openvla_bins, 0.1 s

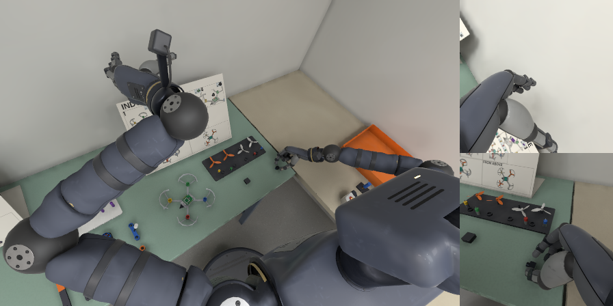R 221 53 999, -59 66 46, -56 -75 35, 10, tips 15 29 124, 15 64 125, 6 44 74, -9 40 66, -21 39 60. L -181 -200 471, -4 -71 70, 100 -4 1, 96, tips 15 12 123, 21 -106 124, 4 -106 125, -13 -107 122, -28 -104 102. Base. Camera 845, 16 -54 -83

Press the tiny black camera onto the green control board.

128 129 129 128 128 128 25 128 128 128 128 128 128 128 128 128 128 128 128 128 128 128 128 128 128 128 128 128 255 128 128 128 128 128 128 128 128 128 128 128 128 128 128 128 128 128 128
